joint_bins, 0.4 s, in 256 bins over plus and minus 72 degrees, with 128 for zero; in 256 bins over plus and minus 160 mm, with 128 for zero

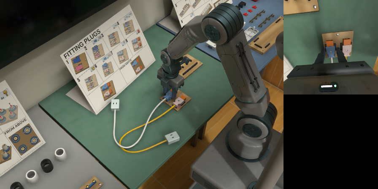R joints -13 23 -17 127 13 31 79, 449 -16 792, 0 0 -100, -100 6 0, 38. Torso joints 412. Base. Camera -127 784 1932, 44 -48 -76, -75 -66 -2

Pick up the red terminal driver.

127 124 125 122 124 138 130 101 128 128 128 128
